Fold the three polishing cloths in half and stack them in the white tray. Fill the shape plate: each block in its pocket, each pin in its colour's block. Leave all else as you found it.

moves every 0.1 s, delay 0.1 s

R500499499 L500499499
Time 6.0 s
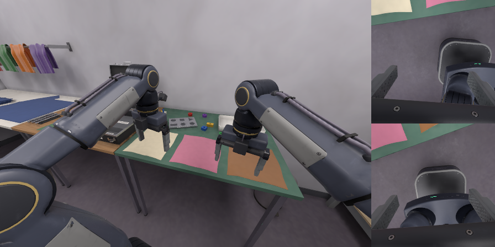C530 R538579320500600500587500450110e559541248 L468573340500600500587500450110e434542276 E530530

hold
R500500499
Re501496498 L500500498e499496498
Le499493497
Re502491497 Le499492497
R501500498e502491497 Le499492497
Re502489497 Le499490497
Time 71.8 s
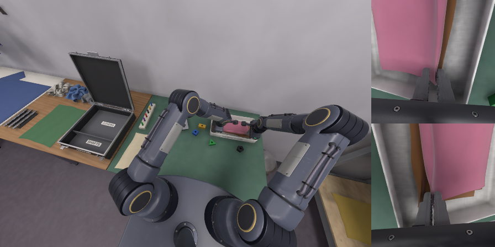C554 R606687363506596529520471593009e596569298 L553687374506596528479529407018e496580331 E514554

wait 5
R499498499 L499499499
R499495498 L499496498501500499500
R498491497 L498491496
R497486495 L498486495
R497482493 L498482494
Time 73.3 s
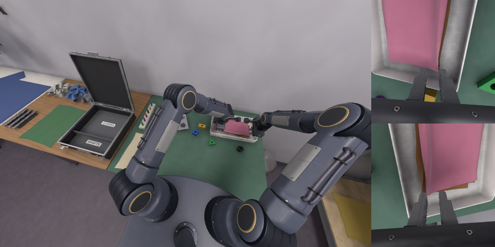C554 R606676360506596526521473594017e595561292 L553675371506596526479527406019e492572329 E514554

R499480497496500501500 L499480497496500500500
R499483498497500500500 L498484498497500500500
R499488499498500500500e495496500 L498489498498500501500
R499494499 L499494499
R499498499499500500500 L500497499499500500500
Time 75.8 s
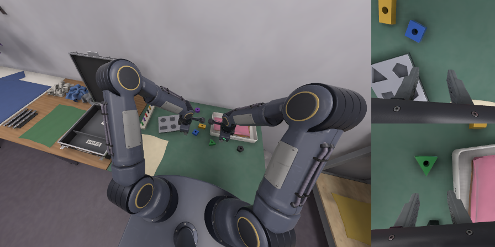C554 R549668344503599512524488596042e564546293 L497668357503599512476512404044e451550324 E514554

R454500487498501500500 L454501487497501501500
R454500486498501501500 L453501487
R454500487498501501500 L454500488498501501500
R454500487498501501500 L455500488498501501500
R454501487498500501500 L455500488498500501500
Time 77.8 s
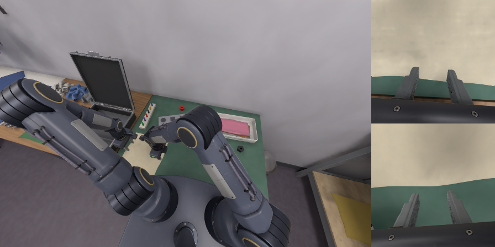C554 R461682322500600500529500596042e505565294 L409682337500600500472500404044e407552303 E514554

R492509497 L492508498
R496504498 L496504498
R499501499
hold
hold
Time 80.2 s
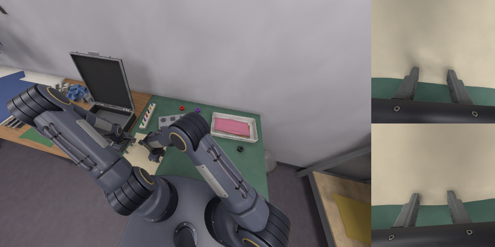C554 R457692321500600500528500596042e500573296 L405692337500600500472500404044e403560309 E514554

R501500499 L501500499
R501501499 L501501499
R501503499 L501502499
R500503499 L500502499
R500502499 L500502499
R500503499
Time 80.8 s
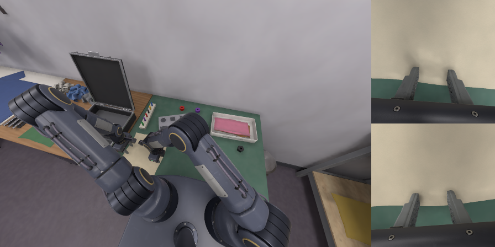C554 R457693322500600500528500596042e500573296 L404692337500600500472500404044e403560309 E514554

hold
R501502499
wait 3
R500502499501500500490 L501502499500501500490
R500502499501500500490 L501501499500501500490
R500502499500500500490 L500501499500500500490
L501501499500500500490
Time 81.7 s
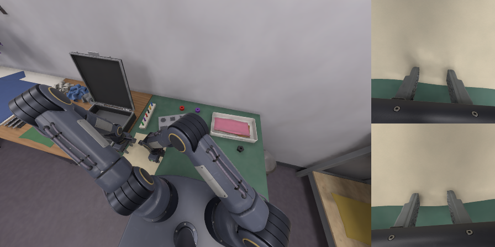C554 R457693322500600500528499596042e499573296 L404692337500600500471500404043e403560310 E514554

R501501499500500500490 L501502499500500500490
R501502499501500500490 L501502499500500500490
R501502499501500500490 L501501498500500500490
L501501498500500499490
R502502500500500500490 L501502499500500499491
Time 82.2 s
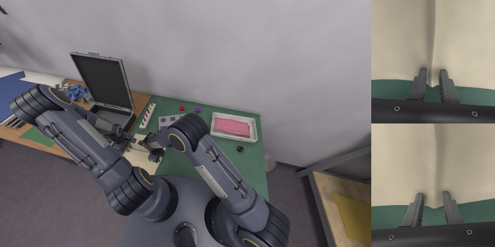C554 R457693321500600500528500596024e499573296 L404692337500600500471500404017e403560310 E514554

R502502500500500500490 L501502499500500500492
R502502500500500500492
R502502499500500500492 L501501499
R501502499
L501502499500500500495
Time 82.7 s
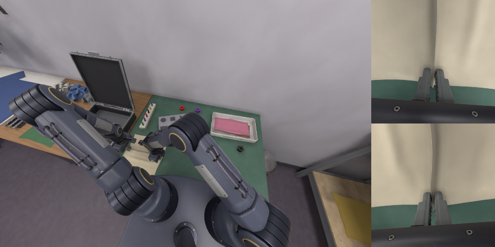C554 R457692322500600500528500596006e500573296 L404692337500600500471500404008e403560309 E514554

hold
R501502499500500500495
L501501499
hold
L501502498
hold
hold
hold
L501501498
hold
L501502498
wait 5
R501498498 L501497498
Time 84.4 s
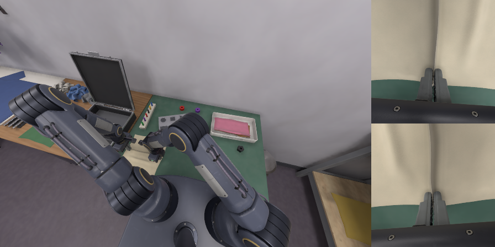C554 R457693322500600500528500596002e500573296 L404692337500600500471500404003e403560310 E514554

R501493498 L501492498
R501485498 L501485499
R501479499 L500478499
R501475499 L500475498
R501475498 L501475498
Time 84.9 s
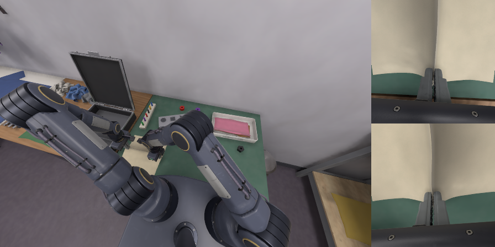C554 R457686321500600500528500596002e502569295 L405685337500600500471500404003e404556305 E514554

R501475499 L501475499
R501474499500501500500 L501474499
R501474499 L500475499
R501475498 L500475499500499499500
R501475498 L500475499
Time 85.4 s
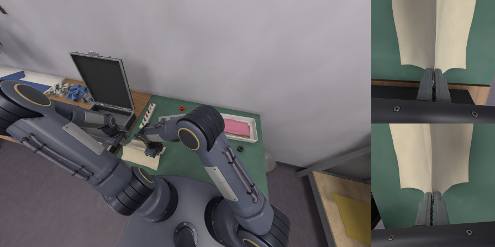C554 R457672321500600500529500596002e507561292 L405672337500600500471500404003e408548296 E514554

R501475499 L501475499500500500500
R501475500 L501475499
R501478499 L500477499
R500483498 L500482499
R500488499 L501488499
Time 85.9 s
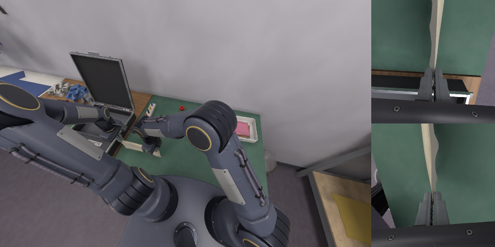C554 R457660321500600500529500596002e511555289 L404659337501600500472500404003e413541287 E514554

R501493499 L501494499
hold
hold
hold
hold
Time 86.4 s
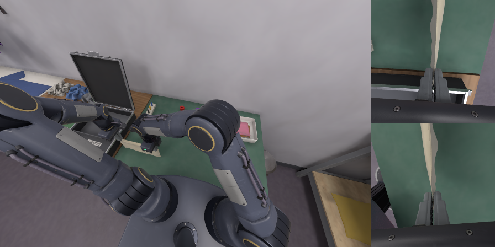C554 R457657321500600500529500596002e512553288 L405657337501600500472500404003e415540286 E514554

hold
hold
hold
L500499499
hold
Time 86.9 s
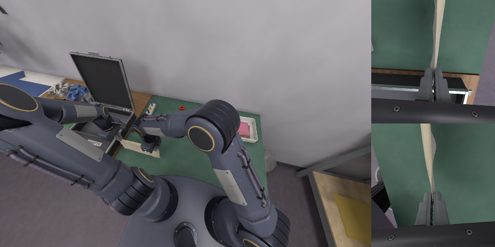C554 R457657321500600500529500596002e512553288 L405657337501600500472500404003e415540286 E514554

hold
hold
hold
hold
hold
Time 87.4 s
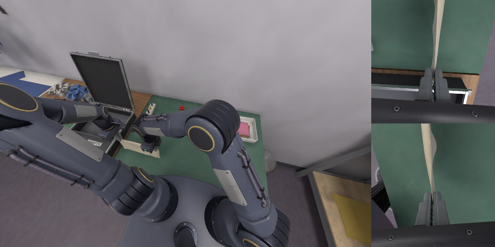C554 R457657321500600500529500596002e512553288 L404657337501600500472500404003e415540286 E514554

hold
hold
hold
hold
hold
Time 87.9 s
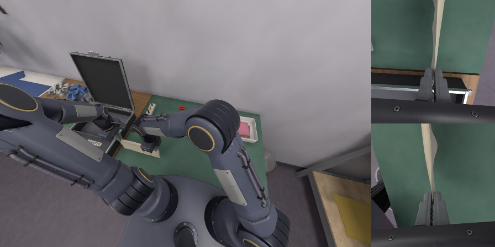C554 R457657321500600500529500596002e512553288 L404657337501600500472500404003e415540286 E514554

hold
R504499500501500500500 L504499500
R508498501 L508498500
R512497501 L512497501
R515497502 L514496502501499500500
R517497503501500499500 L516496502
R520496504 L519496503501500500500
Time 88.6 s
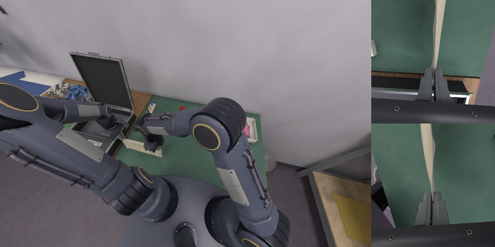C554 R461657322500600501529499596002e515552288 L409656338501600500472500404003e416539286 E514554

R522495504501499500500 L522496504501500500500
R525495504501499500500 L525495504
R528494505 L527494504501500500500
R530494506502500499500 L530494505502499500500
R533494507 L533493506502499499500
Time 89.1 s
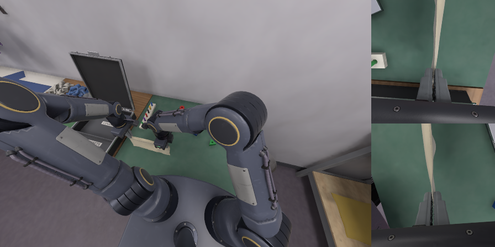C554 R473654325500600502528498596002e523547287 L421654340501600502472502404003e418538286 E514554

R535493507501499499500 L535493506
R537492508501499499500 L536493507501500500500
R537493508502499499500 L537493507502499500500
R537493507 L537493507502499499500
R538492507502499499500 L537493506502500499500
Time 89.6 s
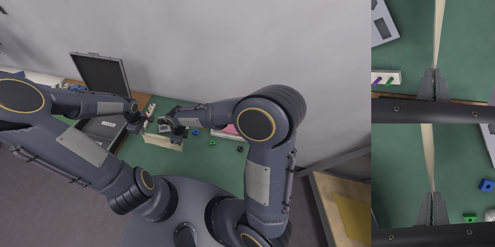C554 R492651330502600505527495596002e535542286 L439651344501600505474505404003e420538288 E514554

R539492508 L538493507502500500500
R538494509502500499500 L537493508502499500500
R536495510502500499500 L536495510
R536496511502499499500 L536496511502500499500
R536497514502499499500 L536497513503500499500
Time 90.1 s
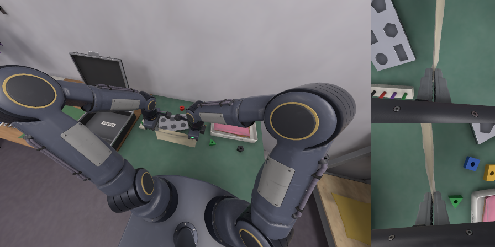C554 R512648335502600508526491596002e548538283 L459648349501600507475508403003e423539296 E514554

R537498515503500500500 L536498513
R536499515503500500500e515500499 L536499515502499499500
R535499515e513501500 L536499515503499499500e512510526
R536498516502500499500 L535499514
R536499515503500499500 L535499514503500500500
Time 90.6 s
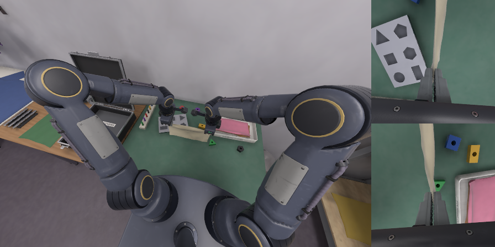C554 R529647342503599512525488596002e557538282 L476647356503599511476511404003e428543309 E514554

R536499515503499499500 L535499515503500499500
R535498516503499499500 L535499515503499499500
R535498516 L535499515
R535499515502500499500 L535499514503500500500
R535499515503500499500 L535499514503500499500
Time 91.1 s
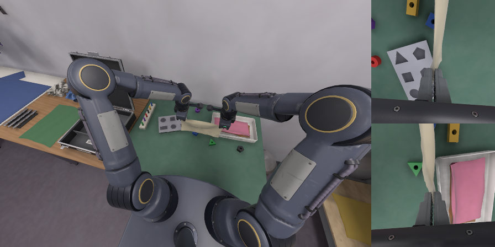C554 R550647352504599516523483596002e566540283 L497647365503599515477516404003e439548320 E514554

R535498515503500499500 L535498514503500499500
R536498515503500500500 L535498515503500499500
R535499515503499500500 L535499515503499499500
R535499516503499499500 L535499515
R534499515 L534499515502500500500
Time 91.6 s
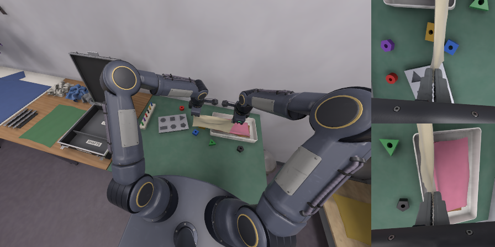C554 R569646361504598521523479595002e574543285 L517647373504598520478520405003e453554328 E514554

R534498515502500499500 L534499515503500499500
R535498515503500499500 L535498514503499499500
R535499515503500499500 L534498514503499499500
R534499515503499499500 L534499515503500499500
R535498516 L534499515503500499500
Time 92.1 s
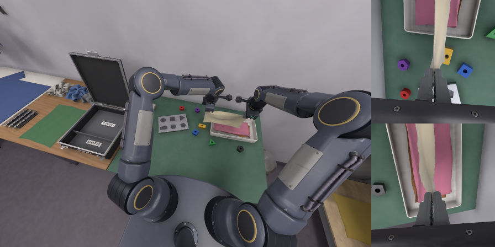C554 R588646369506597524522475594002e581548288 L535646382505597524479524405003e468562332 E514554

R535498516502500499500 L534499515
R533499516503500499500 L533499515503499499500
R530501516 L530501516
R524503517502500500500 L524503517502500500500
R517506519 L517507518502500500500
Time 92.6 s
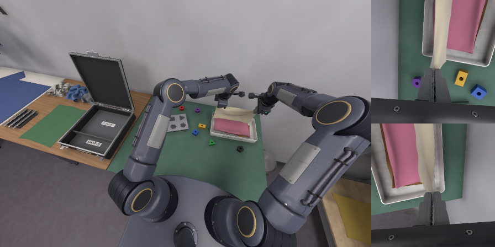C554 R607646378506596528521471594002e589556292 L554647391506596527480528406003e485573334 E514554

R511510518501500499500 L510511518
R505512516 L505513516
R502513512 L502514512
R501513509 L500514508
R501513505 L499513505
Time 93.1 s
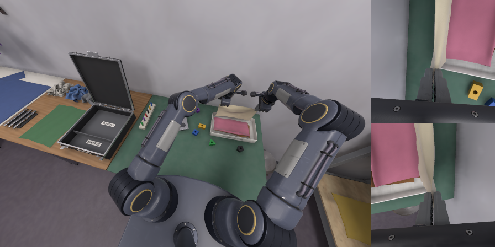C555 R613652387506595529521470593002e591566299 L560653399506596529480529406003e495586335 E514554

R500512503 L499512503
R499510502 L499510501
R499507501 L499507501
R499503499 L498504500
R499500499
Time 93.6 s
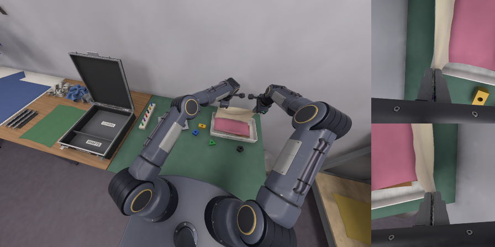C554 R613659389507595529521470593002e591570302 L560659401506596529480529407003e496591335 E514554

hold
hold
hold
hold
R498498499
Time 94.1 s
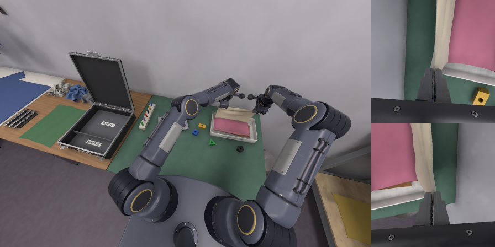C554 R613659389507595529521470593002e592570302 L560660402506596529480529407003e496591335 E514554

R497498499 L497499499
hold
L497499499
hold
hold
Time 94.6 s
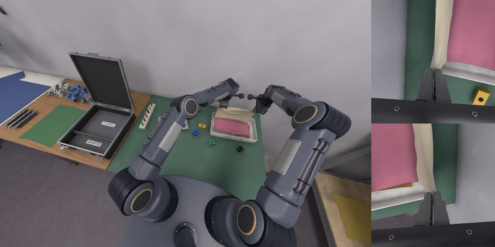C554 R613659389507595529521470593002e591570302 L560660402506596529480529407003e496590336 E514554

hold
hold
hold
hold
hold
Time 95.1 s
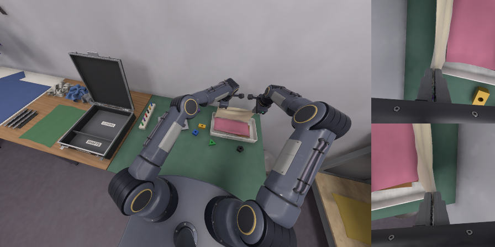C554 R613659389507595529521470593002e591570302 L559660402506596529480529407003e496590336 E514554

hold
hold
hold
hold
hold
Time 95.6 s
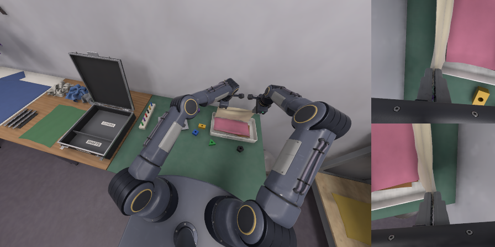C554 R613659389507595529521470593002e591570302 L559660402506596529480529407003e496590336 E514554

hold
hold
hold
hold
hold
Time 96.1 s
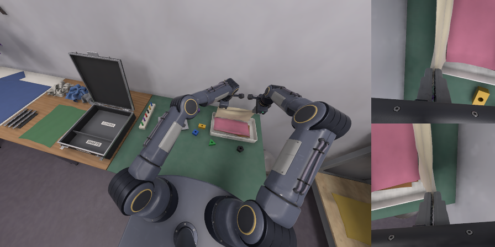C554 R613659389507595529521470593002e591570302 L559660402506596529480529407003e496590336 E514554

R499500497 L498500497
R498501496 L498501495
R498503494 L498501493
R498504492 L498502491e493499503
R498505490 L498504490500501499500e492498504
R497507489500499501500 L497506489
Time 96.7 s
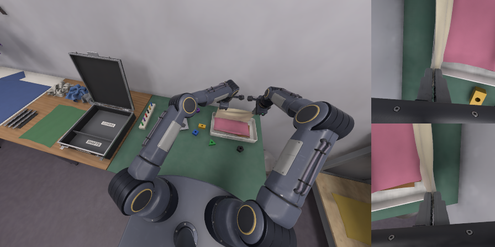C554 R612661387507595529521470593002e592569301 L559661399506596529480530407003e494589336 E514554

R496508488 L496507487
R496509488500500500500 L496508487
R497509488 L496509487
R497509488 L497509488
R497509488 L497510488
